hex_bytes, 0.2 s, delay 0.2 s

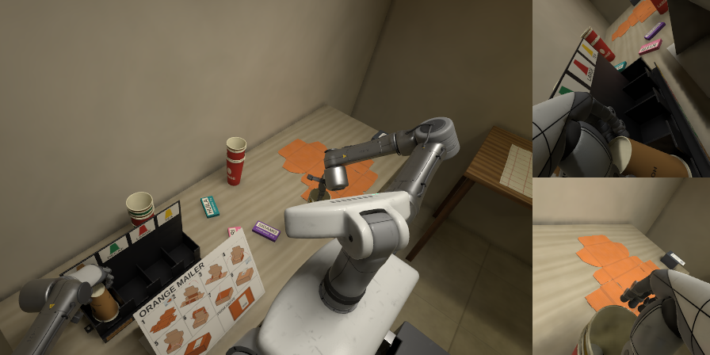R 342 943 918, -9 100 3, 33 0 94, 104, tips 9 -10 133, 25 112 135, 7 113 135, -11 113 131. L -397 993 470, -11 99 10, -43 4 -90, 44, tips 14 -20 134, 26 -79 135, 7 -82 135, -11 -46 62. Base. Camera 1164, 9 69 72, 99 -12 0

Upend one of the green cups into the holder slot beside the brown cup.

800800800800800800000800800800800800800800800800800800800809801845800800800B76800800800800800800800800800800800800800800800
